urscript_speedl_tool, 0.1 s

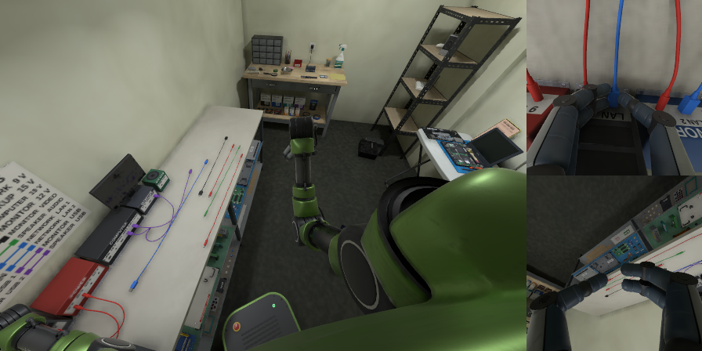R 124 556 582, -22 95 20, -68 -1 -73, 16, tips 0 -17 130, 12 16 131, -12 16 131. L -750 855 -68, -12 99 4, -20 1 -98, 9, tips 0 13 145, 12 -13 146, -12 -14 146. Base. Head -24 50. Camera 1756, 0 77 64, 100 0 0

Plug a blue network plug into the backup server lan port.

speedl(in_tool([0.000, 0.000, 0.000, 0.00, 0.00, 0.00]), a=5) # right
rq_move(223) # right
set_thumb([0.000, 0.000, 0.000]) # right
set_index([0.000, 0.000, 0.000]) # right
set_middle([0.000, 0.000, 0.000]) # right
speedl(in_tool([-0.009, 0.001, -0.002, 0.00, 0.00, 0.00]), a=5) # left
rq_move(255) # left
set_thumb([0.000, 0.000, 0.000]) # left
set_index([0.000, 0.000, 0.000]) # left
set_middle([0.000, 0.000, 0.000]) # left
set_base([0.000, 0.000, 0.00])
set_head([0.00, 0.00])
